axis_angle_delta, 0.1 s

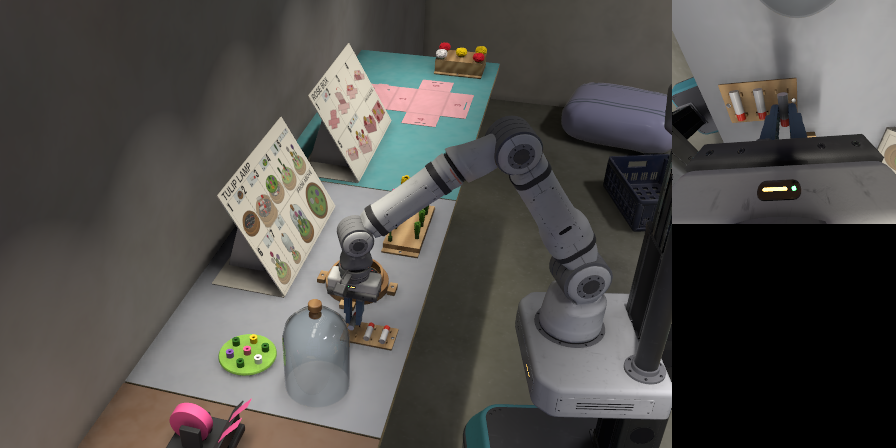R 577 109 42, 1 1 -100, 97 -24 1, 13. Camera 546 1463 1209, 4 -83 -56, -100 -4 -1

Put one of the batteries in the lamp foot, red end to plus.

position: 0.4 -3.2 3.5; rotation: 0.02 0.98 -0.20 0.1; gripper: 0.0
